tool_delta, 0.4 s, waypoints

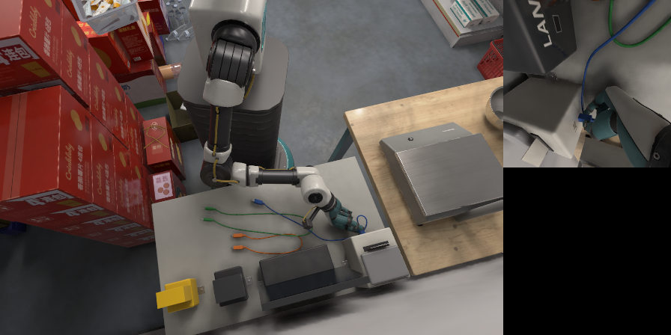R 329 944 150, 89 5 -46, -6 100 0, 0, tips 9 41 122, 15 63 126, 7 45 62, -10 43 56, -22 42 51. Base. Camera 1844, -2 93 37, 100 3 0

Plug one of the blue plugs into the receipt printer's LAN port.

R496501500500500499500t510530485i507463481m500500500r500500500l501500501 B500500500
